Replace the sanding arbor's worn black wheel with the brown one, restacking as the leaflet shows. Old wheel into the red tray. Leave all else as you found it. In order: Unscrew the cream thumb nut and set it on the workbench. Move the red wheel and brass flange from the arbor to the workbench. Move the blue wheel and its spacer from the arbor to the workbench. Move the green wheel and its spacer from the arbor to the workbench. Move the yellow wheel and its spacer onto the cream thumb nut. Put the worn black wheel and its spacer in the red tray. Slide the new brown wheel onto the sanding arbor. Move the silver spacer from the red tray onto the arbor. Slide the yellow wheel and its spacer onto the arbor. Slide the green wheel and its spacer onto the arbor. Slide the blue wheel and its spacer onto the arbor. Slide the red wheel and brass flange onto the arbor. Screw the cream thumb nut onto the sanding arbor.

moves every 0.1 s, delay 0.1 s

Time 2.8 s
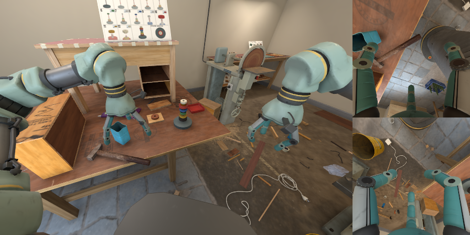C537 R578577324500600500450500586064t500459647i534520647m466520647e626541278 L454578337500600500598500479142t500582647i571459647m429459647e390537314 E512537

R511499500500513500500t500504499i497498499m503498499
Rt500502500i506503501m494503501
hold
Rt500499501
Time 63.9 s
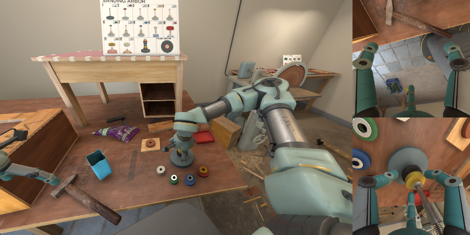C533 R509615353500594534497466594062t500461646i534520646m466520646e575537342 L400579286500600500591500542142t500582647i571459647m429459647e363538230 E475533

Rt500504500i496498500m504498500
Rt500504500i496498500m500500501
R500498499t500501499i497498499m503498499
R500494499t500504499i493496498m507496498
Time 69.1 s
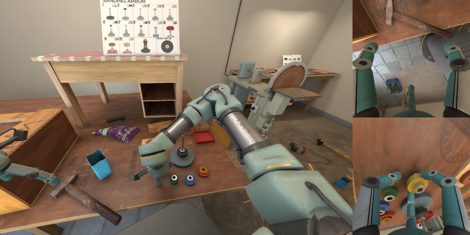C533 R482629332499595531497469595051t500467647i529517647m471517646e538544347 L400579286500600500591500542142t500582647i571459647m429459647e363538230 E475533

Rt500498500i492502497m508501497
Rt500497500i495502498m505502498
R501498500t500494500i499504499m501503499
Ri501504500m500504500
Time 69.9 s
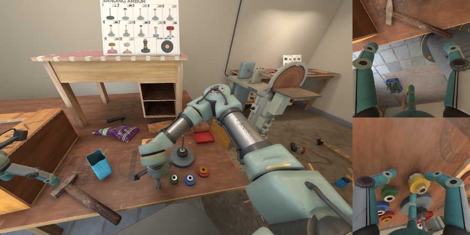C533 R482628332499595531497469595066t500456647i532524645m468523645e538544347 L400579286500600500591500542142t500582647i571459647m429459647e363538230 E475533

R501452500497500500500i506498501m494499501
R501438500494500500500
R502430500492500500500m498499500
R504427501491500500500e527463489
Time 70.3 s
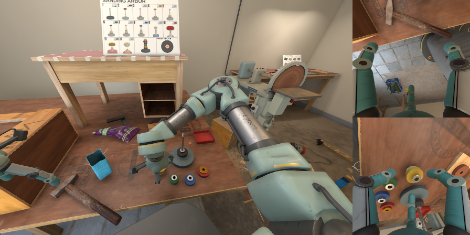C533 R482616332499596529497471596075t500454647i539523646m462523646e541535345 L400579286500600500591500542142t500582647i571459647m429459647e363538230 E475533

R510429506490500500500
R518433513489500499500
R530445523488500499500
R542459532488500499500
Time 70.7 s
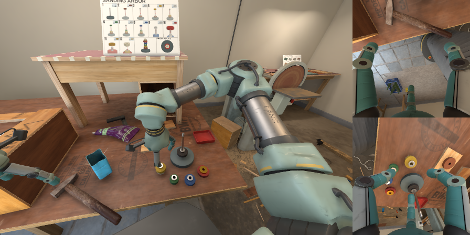C533 R485593333499598518497482598075t500454647i539523646m461523646e552523342 L400579286500600500591500543142t500582647i571459647m429459647e363538230 E475533

R551476539489500500500
R554489542490500500500
R549496537492500500500
R539500529494500500500
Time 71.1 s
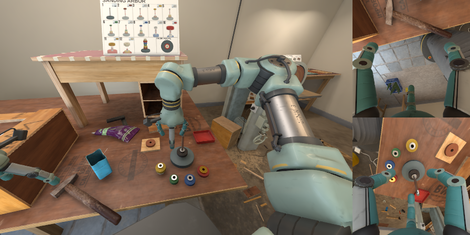C533 R499583344500600505497495600075t500454647i539523646m461523646e569521338 L400579286500600500591500542142t500582647i571459647m429459647e363538230 E475533

R525500517
hold
R504499502
hold
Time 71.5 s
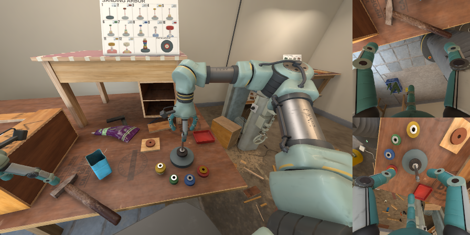C533 R508583352499600500497500600075t500454647i539523646m461523646e578524336 L400579286500600500591500542142t500582647i571459647m429459647e363538229 E475533

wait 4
R500499499
hold
hold
R500510498504500500500
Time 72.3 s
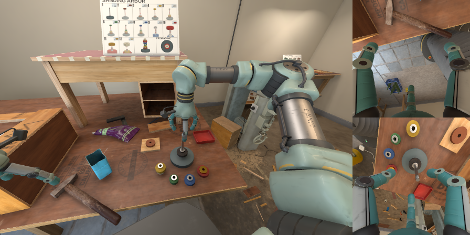C533 R509583352500600500497500600075t500454647i539523646m461523646e578524336 L400579286500600500591500542142t500582647i571459647m429459647e363538230 E475533

R500522498508500500500
R501539497514500500500
R501551497518500500500
R501559497520500500500
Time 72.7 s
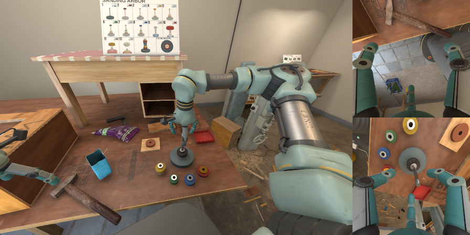C533 R509591352500600510497490599075t500454647i539523646m461523646e578526337 L400579286500600500591500542142t500582647i571459647m429459647e363538230 E475533

R500562496520500501500
R500560496515499501500
R500555496
R500544498t500504500i495497500m505497500
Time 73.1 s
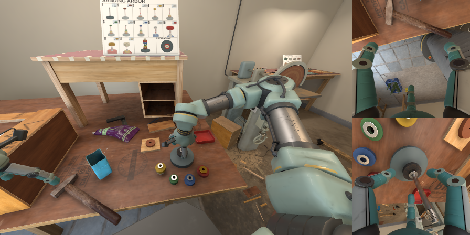C533 R509611352500596530497470595075t500454647i539523646m461523646e577535341 L400579286500600500591500542142t500582647i571459647m429459647e363538230 E475533

R501533499501500501500t500503500i497498500m503499500
R501520499t500501500i499499500m501499500
R501511499t500505499i495497499m506497499
Rt500503500i497499500m503498500
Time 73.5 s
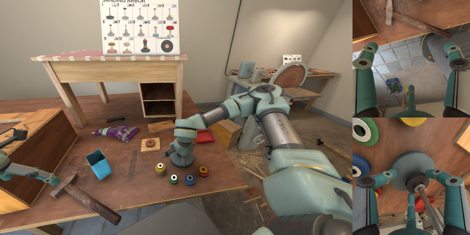C533 R509622352499595531497469595069t500457647i537521646m463521646e575542343 L400579286500600500591500542142t500582647i571459647m429459647e363538229 E475533

R500502499t500505500i496498500m500500501
Rt500501500i499499500m502499500
Rt500503499i494497499m507497499
Rt500506499i490494498m511494498
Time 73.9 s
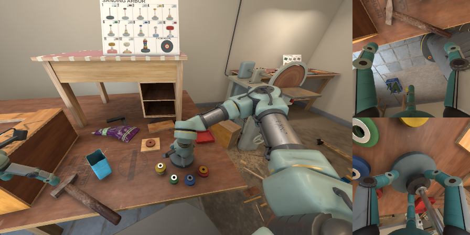C533 R508623352499595531497469595063t500461646i534520646m464520647e575543343 L400579286500600500591500542142t500582647i571459647m429459647e363538230 E475533

Rt500507498i489494497m512493497
Rt500505499m511494497
R501499499t500501500i490496498
R501494498t500495502i498501501m503501500
R501487498
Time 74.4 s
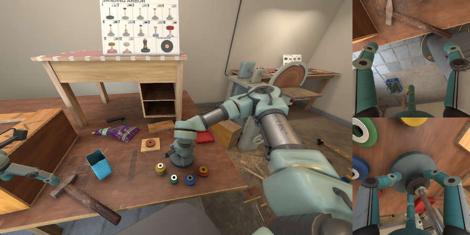C533 R508623352499595531497469595056t500468645i533517646m466518646e575543343 L400579286500600500591500542142t500582647i571459647m429459647e363538229 E475533

R501476498i497501501m504501501
R500465499
R500454499i495500500m505499500
R500445500m506499499
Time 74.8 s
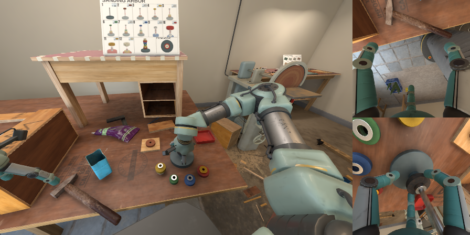C533 R509618352499595531497469595061t500463646i535519647m466519647e576540342 L400579286500600500591500542142t500582647i571459647m429459647e363538229 E475533

R500439500i494500499
R500437499
R501438499i493499498m507499498
R503441501m507498498
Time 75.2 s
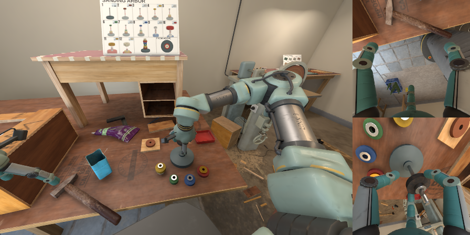C533 R508600352499595531497469595061t500463646i534519648m466519647e578530339 L400579286500600500591500543142t500582647i571459647m429459647e363538230 E475533

R513452511500501500500i493499498m508498498
R524464523500503500500i492499498
R538479536500505500500
R547490545500505500500m509498498
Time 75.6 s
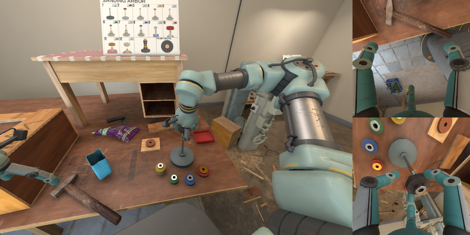C533 R511583355499595531498469595060t500463646i534519647m466519647e582522334 L400579286500600500591500542142t500582647i571459647m429459647e363538230 E475533

R552496549500505499500i491499498
R553499551501505499500
R552504550501505499500m510499498
R550512549501505500500i490499498
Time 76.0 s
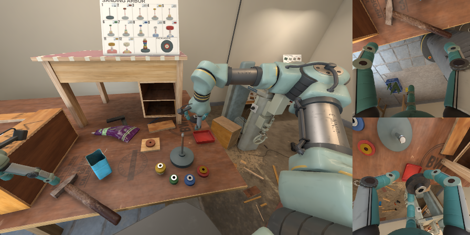C533 R526581370501595530503470595060t500463646i534519647m466518647e593525329 L400579286500600500591500542142t500582647i571459647m429459647e363538230 E475533

R545527543501505500500
R537542536501505500500m511498498
R526557524501505499500
R516565514i489499498
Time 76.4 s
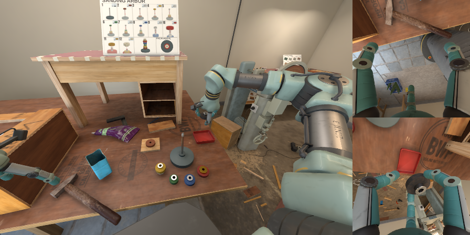C533 R541588385502595531508469595060t500463646i534519647m466519647e599532328 L400579286500600500591500542142t500582647i571459647m429459647e363538230 E475533

R507569505501503500500m512498497
R502567501500503500500i488498498
R500556499m513498497
R499542498
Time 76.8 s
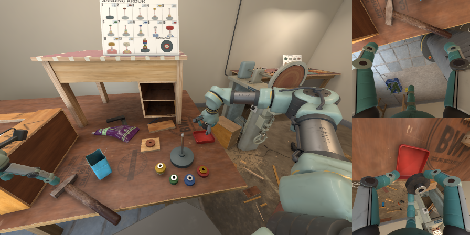C533 R545610389504595531512469594060t500463646i534519647m466518647e600542330 L400579286500600500591500542142t500582647i571459647m429459647e363538229 E475533

R500524498i487498498
R500511498
Rm514499497
Ri486498497
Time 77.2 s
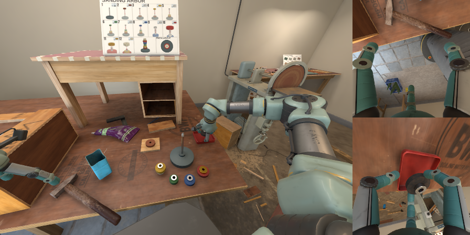C533 R545621389505595530513469594060t500463646i534519647m467518647e599547332 L400579286500600500591500542142t500582647i571459647m429459647e363538229 E475533

hold
Rm514498497
Ri485498497
Rm515498497
R499498499
Ri484498496
hold
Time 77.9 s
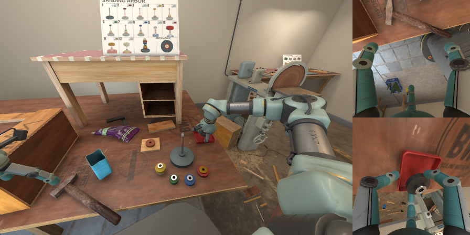C533 R545622389505595531513469594060t500463646i534519647m467519647e599547332 L400579286500600500591500543142t500582647i571459647m429459647e363538229 E475533

R500498499m516497497
Ri484498496
hold
Rm517497496
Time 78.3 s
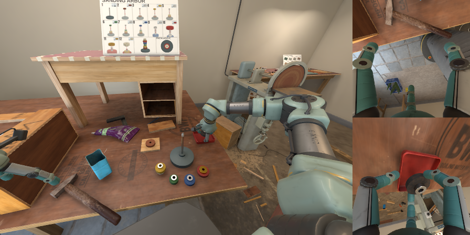C533 R545622389505595531513469594059t500463646i533518647m466519647e599547332 L400579286500600500591500542142t500582647i571459647m429459647e363538229 E475533

R500503499i483498496
R500512499m518497496
R499518498
R499517498499500501500m518497495
R500513498497501501500
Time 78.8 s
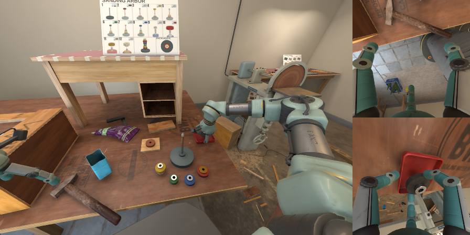C533 R545625389505595531513469594059t500463646i533518647m467519647e598548333 L400579286500600500591500542142t500582647i571459647m429459647e363538230 E475533

R500507500493500502500i482498495m519497495
R501505500488500502500
R500504501485500502500
R500504501485500502500
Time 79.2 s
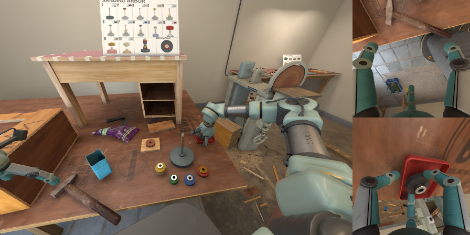C533 R545629389503597524514475596059t500463646i533518647m467519647e597550334 L400579286500600500591500542142t500582647i571459647m429459647e363538230 E475533

R500503501487500502500
R500501500490500501500i481498495m520496494
hold
R500499499t500494500i486501496m515500495
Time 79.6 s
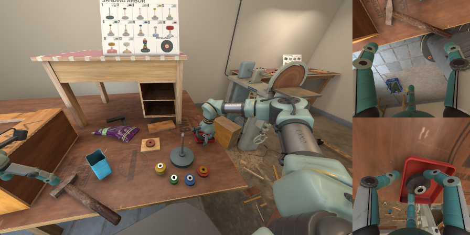C533 R545630389501600509514491599059t500463646i533518647m467519647e593550336 L400579286500600500591500542142t500582647i571459647m429459647e363538229 E475533

Ri487502496m514500496
Ri487502496m513501496
Ri488501497m512500497
Rt500493500i494504498m506503498
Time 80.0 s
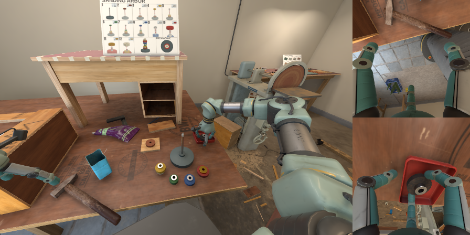C533 R545630389501600507514493599065t500458646i534521646m467520646e592550337 L400579286500600500591500542142t500582647i571459647m429459647e363538229 E475533

R500498499t500492500i497504499m503504499
R500497499t500494500i498504499m501504499
Ri499503500m500502500
R500490499i500503500m499502500
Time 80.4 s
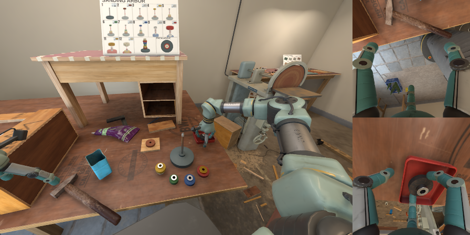C533 R545630389501600507514493599074t500451646i535526645m466525646e592550337 L400579286500600500591500543142t500582647i571459647m429459647e363538229 E475533

R500478499i501503500m498502500
R495464498500499501500t500504500i501499501m499499501
R488452497499498501500i504495501m497496501e493475500
R472455494499497500500m497496501
